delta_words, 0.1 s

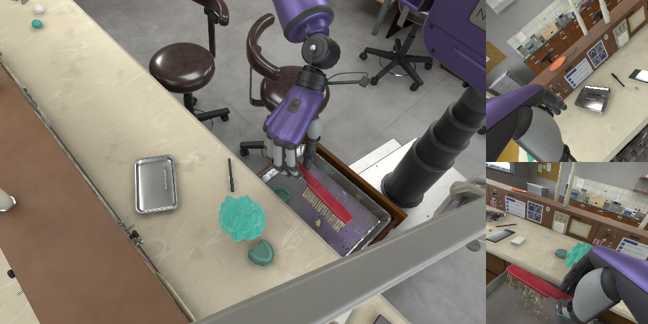R 197 865 543, 22 94 -27, -72 -3 -69, 17, tips 26 59 217, 36 103 219, 7 100 219, -22 97 212, -48 100 192. L 669 729 -184, 1 100 0, 83 -1 55, 168, tips 26 19 216, 37 -183 218, 7 -183 219, -22 -184 213, -49 -181 180. Camera 945, 2 84 54, 100 -2 0

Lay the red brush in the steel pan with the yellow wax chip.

R right 35 down 24 away 5 ccw 4 close 15t502523492i499485495m500494497r501498499 L right 1 near 1 tipaway 0l500500500
